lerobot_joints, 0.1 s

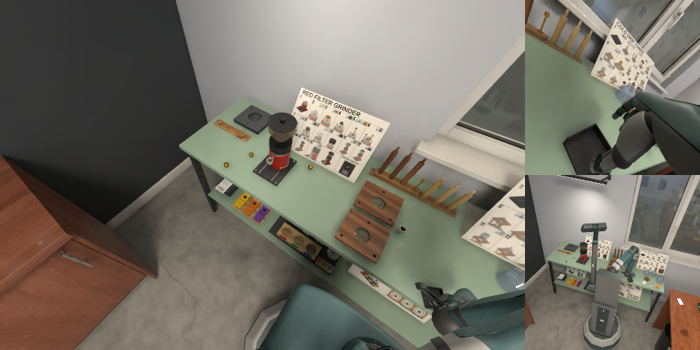R joints 33 53 137 -61 5, 430 -217 45, 23 -9 -97, 78 -58 23, 53, tips 15 0 124, 15 93 125, 6 44 74. Torso joints 719. Base. Head 37 54. Camera -1 216 861, 47 35 -81, 60 -80 0
{"j1.pos": 32.8, "j2.pos": 53.3, "j3.pos": 136.9, "j4.pos": -60.8, "j5.pos": 4.8, "grip.pos": 55, "thumb_x.pos": 14.8, "thumb_y.pos": 0.5, "thumb_z.pos": 124.5, "index_x.pos": 15.1, "index_y.pos": 93.2, "index_z.pos": 125.5, "middle_x.pos": 6.4, "middle_y.pos": 43.7, "middle_z.pos": 73.8, "t1.pos": 719.2, "forward.pos": 0.0, "left.pos": 0.0, "turn_left.pos": 0.0, "pan.pos": 36.5, "tilt.pos": 54.3}

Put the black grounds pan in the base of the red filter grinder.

{"j1.pos": 31.8, "j2.pos": 53.4, "j3.pos": 137.3, "j4.pos": -61.8, "j5.pos": -3.1, "grip.pos": 55, "thumb_x.pos": 14.7, "thumb_y.pos": 0.7, "thumb_z.pos": 124.3, "index_x.pos": 14.6, "index_y.pos": 93.4, "index_z.pos": 125.5, "middle_x.pos": 6.4, "middle_y.pos": 43.7, "middle_z.pos": 74.0, "t1.pos": 719.2, "forward.pos": 0.0, "left.pos": 0.0, "turn_left.pos": 0.0, "pan.pos": 36.5, "tilt.pos": 54.3}
